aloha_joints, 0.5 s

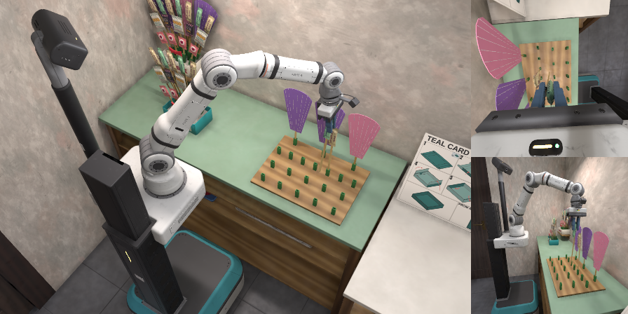R joints 45 32 80 -8 63 48, 475 -461 355, -3 -14 -99, -100 0 4, 16. Torso joints 594. Base. Camera -595 -819 1566, 50 37 -78, 54 -84 -5
[0.793, 0.565, 1.397, -0.140, 1.105, 0.832, 0.14, 0.594, 0.000, 0.000, 0.000]

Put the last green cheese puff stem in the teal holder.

[0.628, 0.395, 1.661, -0.101, 1.056, 1.004, 0.09, 0.594, 0.000, 0.000, 0.000]
